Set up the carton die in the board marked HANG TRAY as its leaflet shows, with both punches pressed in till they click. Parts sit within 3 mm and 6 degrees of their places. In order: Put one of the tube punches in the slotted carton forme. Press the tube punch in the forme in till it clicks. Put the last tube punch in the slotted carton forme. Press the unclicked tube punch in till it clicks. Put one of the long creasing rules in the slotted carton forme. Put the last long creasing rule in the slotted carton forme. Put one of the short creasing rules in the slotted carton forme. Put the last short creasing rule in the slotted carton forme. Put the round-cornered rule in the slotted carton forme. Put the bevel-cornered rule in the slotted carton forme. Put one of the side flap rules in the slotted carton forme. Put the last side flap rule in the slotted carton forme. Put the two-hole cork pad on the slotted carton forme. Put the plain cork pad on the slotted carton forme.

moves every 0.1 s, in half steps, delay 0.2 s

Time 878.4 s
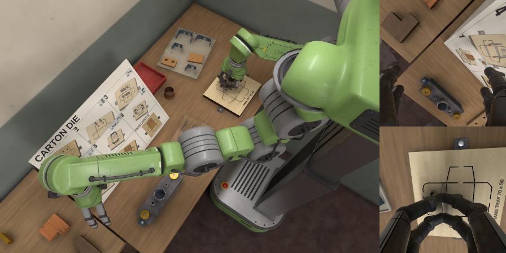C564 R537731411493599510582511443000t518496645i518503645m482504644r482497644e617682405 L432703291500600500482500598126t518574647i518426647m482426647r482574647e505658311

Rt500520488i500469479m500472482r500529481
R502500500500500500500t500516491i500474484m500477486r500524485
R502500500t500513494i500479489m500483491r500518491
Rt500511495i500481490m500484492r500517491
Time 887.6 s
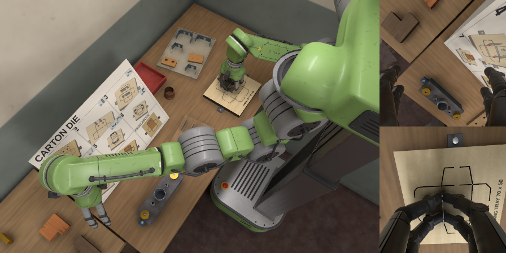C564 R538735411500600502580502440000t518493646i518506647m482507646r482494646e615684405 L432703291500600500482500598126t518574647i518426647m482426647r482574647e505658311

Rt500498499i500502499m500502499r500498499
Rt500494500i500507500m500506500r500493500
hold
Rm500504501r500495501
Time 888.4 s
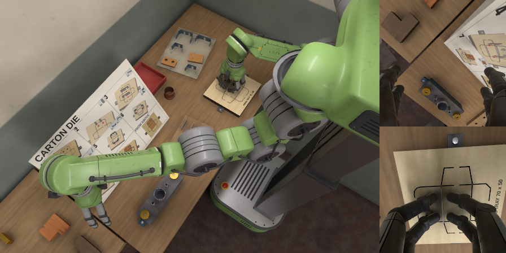C564 R538735411500600502580502440012t518486646i518514646m482514646r482488646e615684405 L433703291500600500482500598126t518574647i518426647m482426647r482574647e505658311

Rr500496502
hold
R502494500m500502501r500496502e500486500
R502486502r500495502e498482500
R499476496m500501500r500497500e494488501
R493468484r500501499
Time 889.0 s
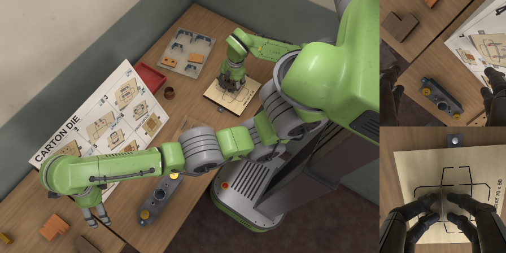C564 R538735411500600502580502440012t518486647i518514646m482514647r482486647e615683405 L433703291500600500482500598126t518574647i518426647m482426647r482574647e505658311

R480468466500498500500m500499499
R468482443500496500500
R457492425500492502500r500501500
R451496416498492502500
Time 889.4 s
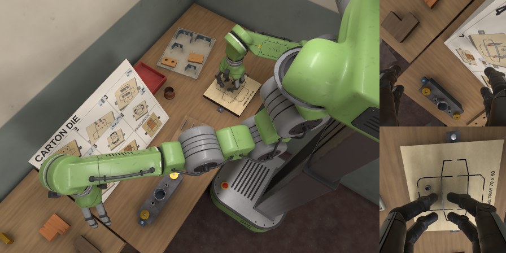C564 R537730408500600502580502441012t518486647i518514646m482515647r482484647e612681405 L433703291500600500482500598126t518574647i518426647m482426647r482574647e505658311

R449498413498492502500
R449498413500490502500
R449498413500488502500
R447498413497490504500
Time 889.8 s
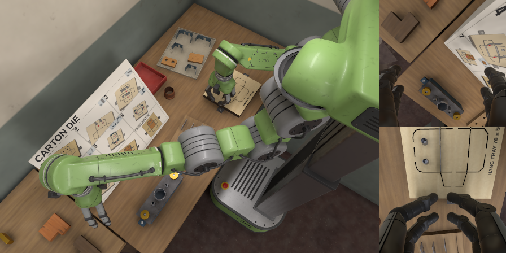C564 R526728392499600502583502445012t518486647i518514646m482514646r482485647e599681403 L432703291500600500482500598126t518574647i518426647m482426647r482574647e505658311

R450500418497492504500
R455504425497492504500
R463508438
R475516457498498502500
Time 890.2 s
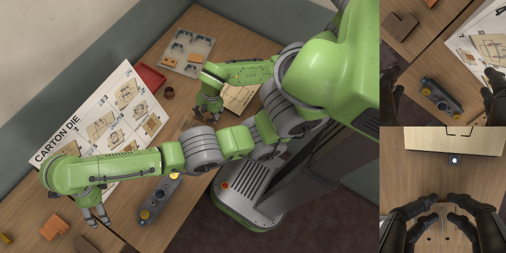C564 R513728370498600503588503452012t518486647i518514646m482514646r482485647e585681396 L432703291500600500482500598126t518574647i518426647m482426647r482574647e505658311

R488516477
R498508491
hold
hold
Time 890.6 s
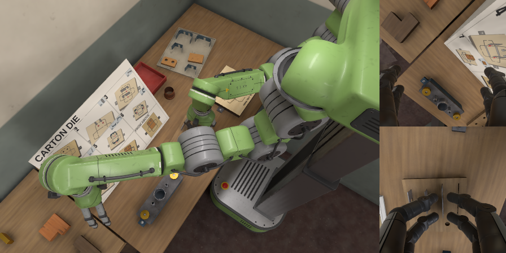C564 R507731360498600502589503454012t518486647i518514646m482514646r482485647e578681391 L432703291500600500482500598126t518574647i518426647m482426647r482574647e505658311

hold
R502516502
R502530502500498500500
R504526501
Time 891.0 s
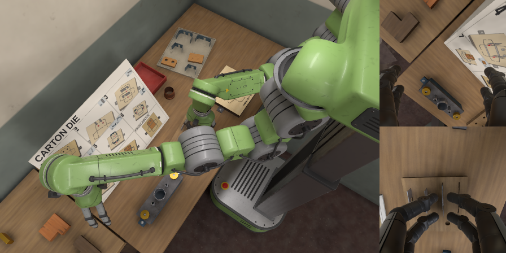C564 R507731360497600501589503454012t518486647i518514646m482514646r482485647e578681391 L433703291500600500482500598126t518574647i518426647m482426647r482574647e505658311

R504514501500500502500
R504506501
hold
hold
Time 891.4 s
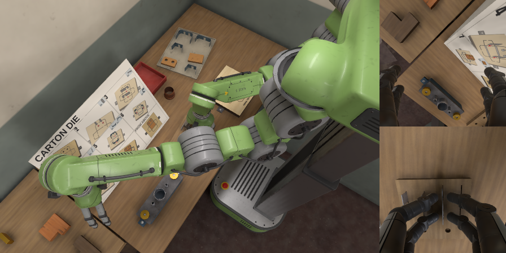C564 R506736360497600501589503455012t518486647i518514646m482514646r482485647e578683391 L432703291500600500482500598126t518574647i518426647m482426647r482574647e505658311

hold
Rt500505500i500495500m500496500r500506500
hold
Rt500505500i500495500r500506500
Rt500505500i500495500m500496501r500506500
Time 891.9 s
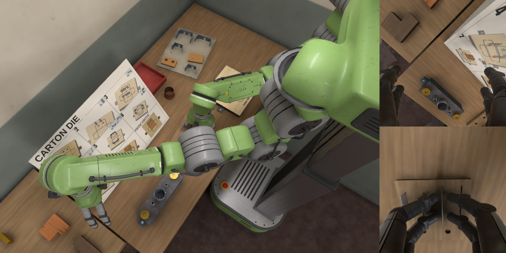C564 R507737360497600501589504455012t518486647i518514646m482514646r482485647e579684391 L432703291500600500482500598126t518574647i518426647m482426647r482574647e505658311

Rt500505500i500495500m500496501r500506500
Ri500495500m500495500
R502492500t500505498i500493497m500493497r500507497
R502480500t500514492i500479488m500480489r500521488
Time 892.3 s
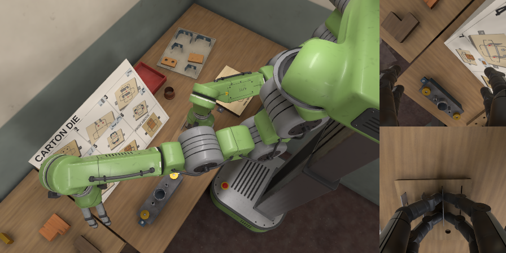C564 R507737360497600501589504455000t518493647i518508647m482509647r482493647e579684391 L432703291500600500482500598126t518574647i518426647m482426647r482574647e505658311

R506466503t500522486i500468479m500469480r500532478
R509454506t500524484i500466476m500467477r500534475
R519454518500518500500r500533477
R535462533498548498500
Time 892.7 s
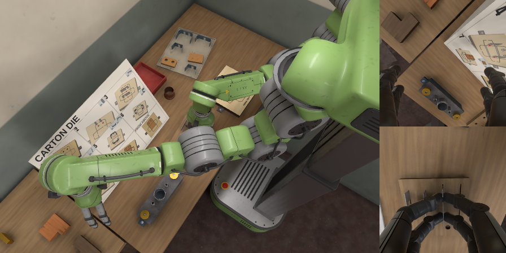C564 R507733360497600501589504455000t518495646i518506646m482507646r482495646e579682391 L432703291500600500482500598126t518574647i518426647m482426647r482574647e505658311

R543474543496570497500t501523486
R541488542496576497500m500468478e532506522
R540496538496578497500e533508520
R536500535496578497500e529512518
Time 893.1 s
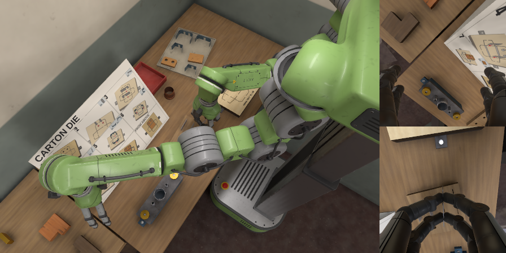C564 R513725366497600501571502430000t518496646i518506646m482506646r482496646e584681395 L432703291500600500482500598126t518574647i518426647m482426647r482574647e505658311

R533500532497578495500
R533500532497576495500
R533500531497576495500e526504513
R531500530499576496500
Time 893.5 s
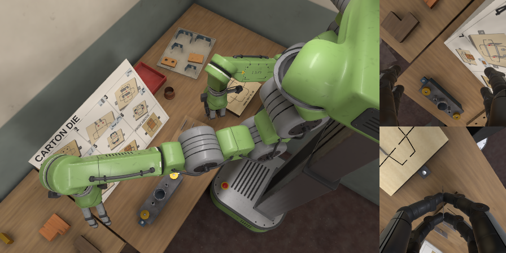C564 R519724373498600499527499404000t519496646i518506646m482506646r482496646e591684399 L433703291500600500482500598126t518574647i518426647m482426647r482574647e505658311

R531500528499576494500
R531500530499576494500
R529500530499576494500
R529500530499576494500
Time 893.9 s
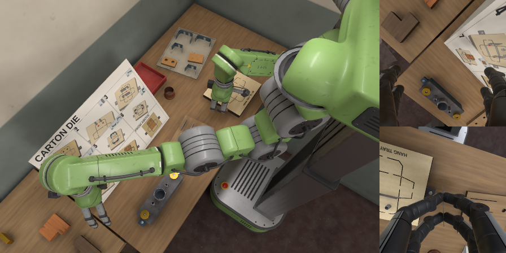C564 R527724381501600496462497407000t519496646i518506646m482506646r482496646e597686402 L433703291500600500482500598126t518574647i518426647m482426647r482574647e505657311

R531500528499576494500
R531500530499576494500
R533500532499576492500
R533500531501576492500
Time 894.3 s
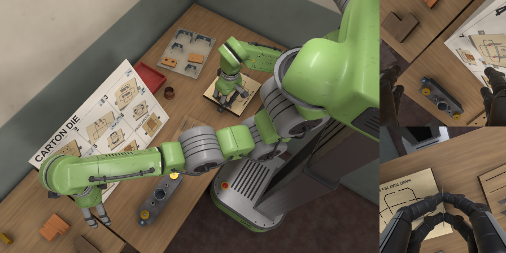C564 R533724387502600494418499443000t519496646i518506646m482506646r482496646e603688404 L432703291500600500482500598126t518574647i518426647m482426647r482574647e505657311

R535500533501576492500
R536500535501576492500
R538508538502576490500
R541518540502576490500
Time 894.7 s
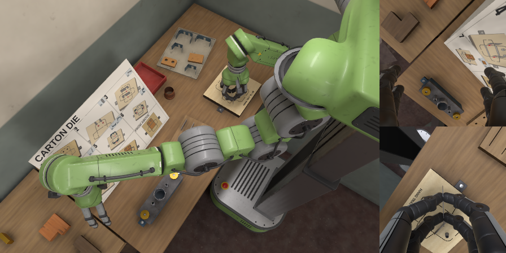C564 R539724393504600492400503491000t519496646i518506646m482506646r482496646e610688405 L433703291500600500482500598126t518574647i518426647m482426647r482574647e505657311

R536528535501562492500
R524536523501536496500
R512532510502516498500
R505514505502506498500
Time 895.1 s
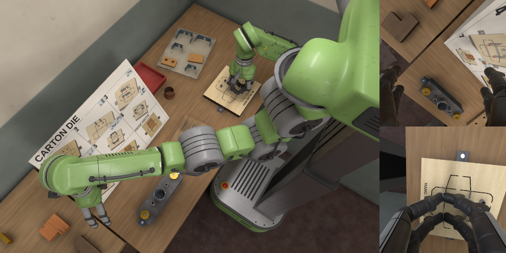C564 R547728402506599490414510550000t519496646i518506646m482506646r482496646e617690405 L433703291500600500482500598126t518574647i518426647m482426647r482574647e505657311

R504502501
hold
hold
Rt499523486i501466476m501468479
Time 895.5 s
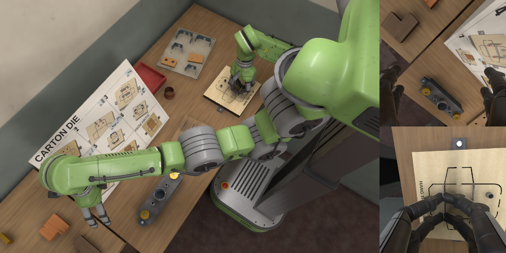C564 R549732403506599490418511557000t519496646i518506646m482506646r482496646e619693405 L432703291500600500482500598126t518574647i518426647m482426647r482574647e505657311

hold
R502504500500500502500
R502508502499500504500
R499506504
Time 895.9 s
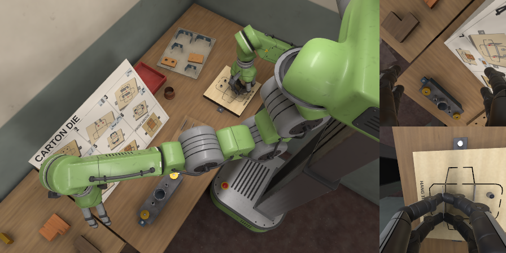C564 R549732403506599490418511556000t518496646i518506646m482506646r482496646e619693405 L433703291500600500482500598126t518574647i518426647m482426647r482574647e505657311

R499502504e498496500
R497502504
R497502506
R501500504501500504500
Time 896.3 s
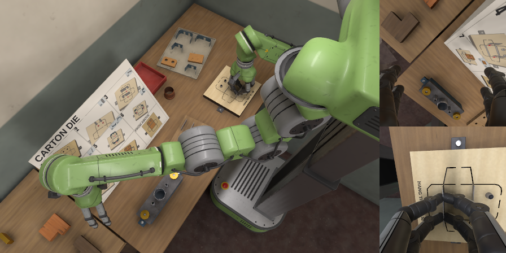C564 R548733404505599490418510556000t518496646i518506646m482506646r482496646e619694405 L433703291500600500482500598126t518574647i518426647m482426647r482574647e505657311

R504498503504500509500
R506500501506500509500
R509500498508500512500
R505500495506500509500
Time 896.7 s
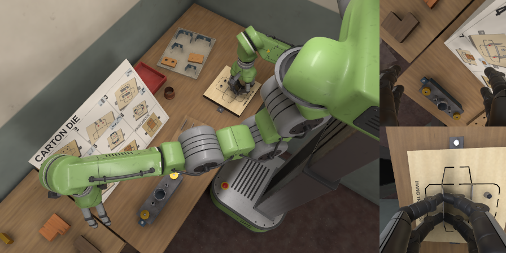C564 R548734404501600492418506557000t518496646i518506646m482506646r482496646e620695405 L432703291500600500482500598126t518574647i518426647m482426647r482574647e505657311

R503502494503500505500
R501502496504500501500
R500504498504500499500
R502506500505500497500
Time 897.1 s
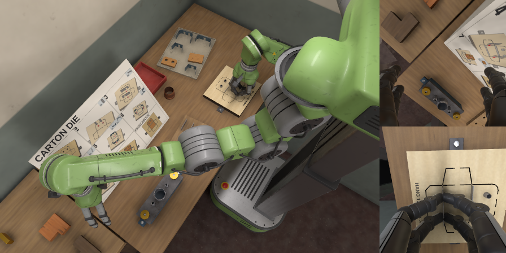C564 R548734403496600496418499557000t518496646i518506646m482506646r482496646e624697405 L432703291500600500482500598126t518574647i518426647m482426647r482574647e505657311

R502506500505500497500
hold
hold
hold
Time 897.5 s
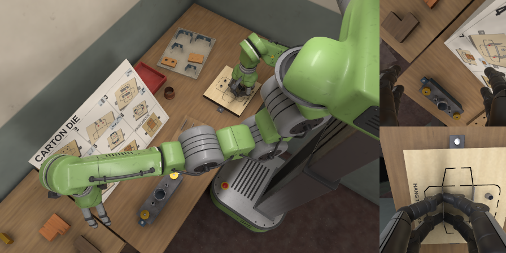C564 R548735403499600499418499557000t518496646i518506646m482506646r482496646e623697406 L432703291500600500482500598126t518574647i518426647m482426647r482574647e505657311

Rt500512494i500481490m500483492r500518491
Rt500499500i500499500m500499500r500501500
Ri500501500m500501500r500499500
Rt500499500i500501500m500501500r500499500
Rt500499499i500501499m500501499r500499499
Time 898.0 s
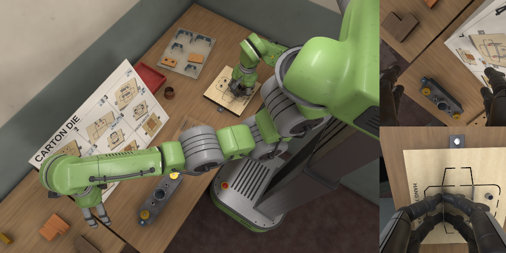C564 R548735403498600499418499557000t518494646i518507647m482508647r482494647e623697406 L433703291500600500482500598126t518574647i518426647m482426647r482574647e505657311

R504500501t500498499i500502499m500502499r500498499
Rt500493500i500506500m500507500r500492500
Ri500506500r500492500
Rt501495501m500504501r500494501
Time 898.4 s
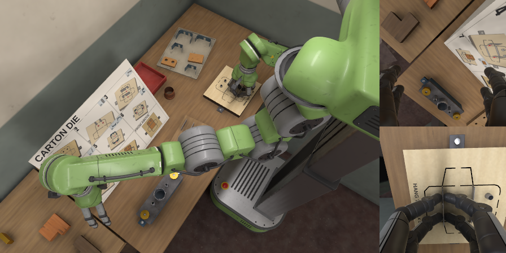C564 R548735403499600499418499557002t518492646i518509646m482510646r482492646e623697406 L432703291500600500482500598126t518574647i518426647m482426647r482574647e505657311

hold
hold
hold
R502490500
R500480498500498500500
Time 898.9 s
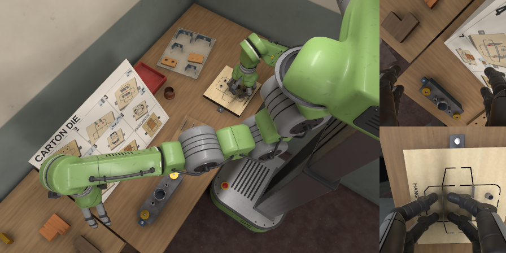C564 R548735403498600499418499557013t519486647i518515646m482514647r482486646e623697406 L433703291500600500482500598126t518574647i518426647m482426647r482574647e505657311

R493470493500492500500
R483466483500482500500
R469476472502460500500
R458488466502436500500
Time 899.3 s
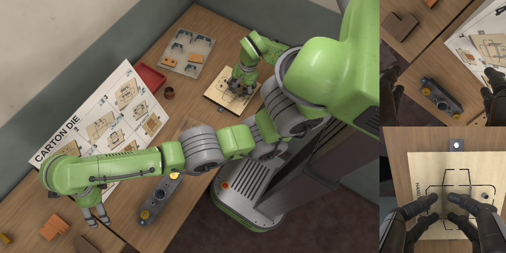C564 R548732403499600500416499555013t519486647i518515646m482515647r482485647e621695406 L433703291500600500482500598126t518574647i518426647m482426647r482574647e505657311

R458494466500428500500
R463496469500426502500
R467498471502426502500
R469500472502426502500
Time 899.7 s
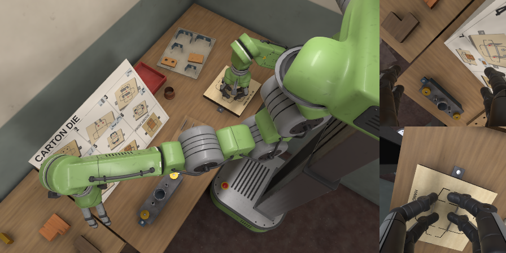C564 R539728396499600500401499516013t519486647i518515646m482515647r482485647e611692406 L432703291500600500482500598126t518574647i518426647m482426647r482574647e505657311

R471498472500426502500
R472498475500426500500
R472498476502428500500
R472498476502426502500
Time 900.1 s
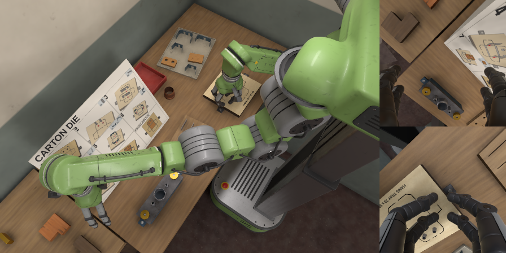C564 R531728389498600500408499461013t519486647i518515646m482515647r482485647e604690404 L433703291500600500482500598126t518574647i518426647m482426647r482574647e505657311

R472498476502426502500
R472500476502426500500
R474498477502428500500
R474498475500426500500
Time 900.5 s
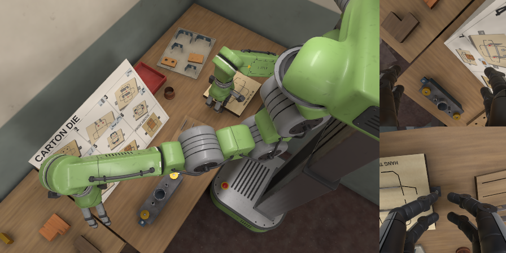C564 R524728384498600501443500418013t519486647i518515646m482515647r482485647e597687402 L432703291500600500482500598126t518574647i518426647m482426647r482574647e505657311

R472498476500426500500
R470498476502426500500
R470498474502426502500
R471498472502428502500
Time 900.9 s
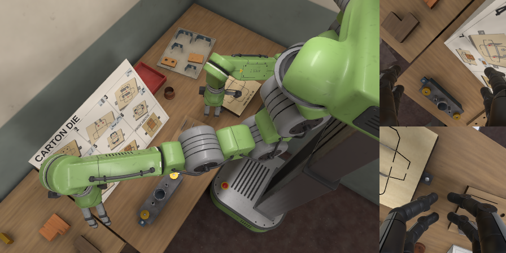C564 R518728378498600501496501400013t519486647i518515646m482515647r482485647e591684400 L432703291500600500482500598126t518574647i518426647m482426647r482574647e505657311

R468500474502428500500
R467500471502426500500
R461500466502426500500
R460504464502430500500
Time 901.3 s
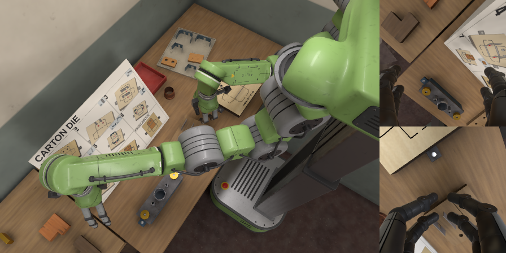C564 R510728372498600502550502413013t519486647i518515646m482515647r482485647e583681396 L432703291500600500482500598126t518574647i518426647m482426647r482574647e505657311

R465510471502446500500
R474516477500464502500
R488510488500484502500
R500502498500496502500
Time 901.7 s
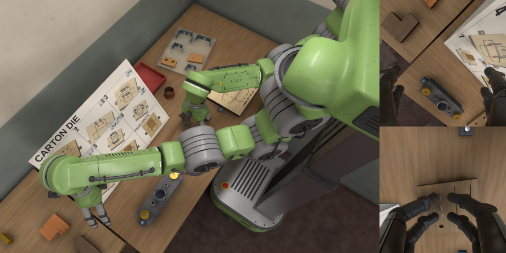C564 R501730365498600502585503448013t519486647i518515646m482515647r482485647e574677392 L432703291500600500482500598126t518574647i518426647m482426647r482574647e505657311

R504498503
hold
R502502500
R502514500
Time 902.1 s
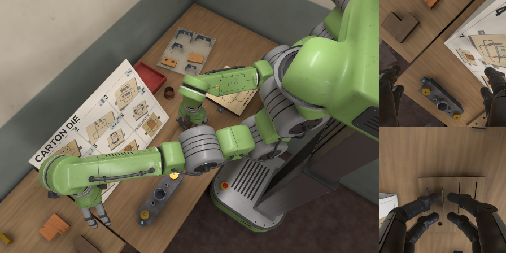C564 R499731364497600502589504455013t519486647i518515646m482515647r482485647e573678391 L432703291500600500482500598126t518574647i518426647m482426647r482574647e505657311

R502526500
R504526501498500500500
R504516501
hold
